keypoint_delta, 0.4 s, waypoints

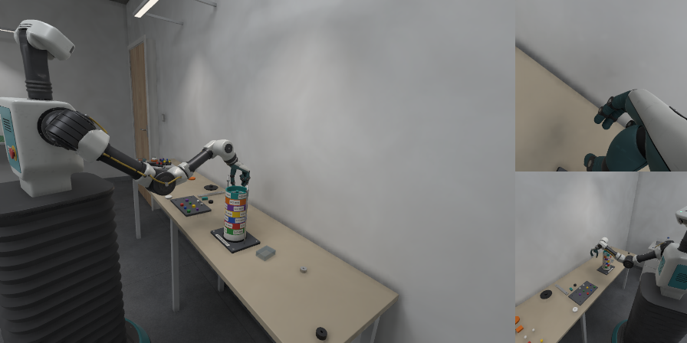R -68 394 1187, 0 100 0, 78 0 63, 42, tips 15 18 124, 24 75 126, 7 75 126, -10 41 66, -22 39 59. Base. Camera 609, 2 26 97, 100 -7 0

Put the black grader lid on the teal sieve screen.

R500501505500500499500501499t500500500i500501500r500500500l500500500 B551532559
